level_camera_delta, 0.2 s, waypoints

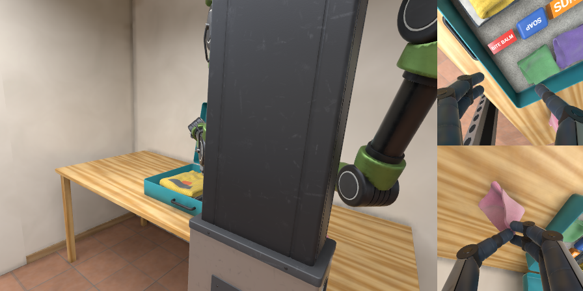R 388 400 930, 2 98 18, -99 0 14, 0, tips 0 -4 141, 12 8 144, -12 5 144. L 2 403 1156, 9 99 -6, 94 -6 33, 80, tips 0 49 146, 12 -48 147, -12 -49 147. Base. Camera 636, 1 23 97, 100 -6 0

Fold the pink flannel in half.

R480461510508489498500t500519488i500481491m500483491 L520496501496494496489t500495500i500504500m500504500 B500500500
